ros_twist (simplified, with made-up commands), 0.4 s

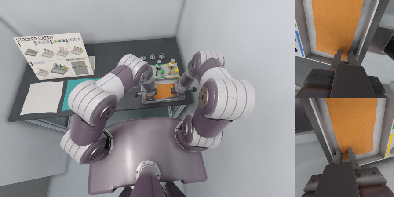R 378 -240 33, 17 1 -99, 99 0 17, 24. L 378 -54 33, 17 0 -98, -98 1 -17, 24. Base. Head -6 66. Camera 2 -8 854, 40 -4 -91, -10 -100 0

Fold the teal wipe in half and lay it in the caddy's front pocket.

right_twist: {linear: {x: 0.008, y: 0.005, z: 0.088}, angular: {x: 0.00, y: 0.12, z: 0.00}}
right_gripper: {position: 0.031}
left_twist: {linear: {x: 0.008, y: 0.008, z: 0.088}, angular: {x: 0.01, y: 0.12, z: 0.00}}
left_gripper: {position: 0.031}
cmd_vel: {linear: {x: 0.000, y: 0.000}, angular: {z: 0.000}}
head: {pan: 0.00, tilt: 0.00}
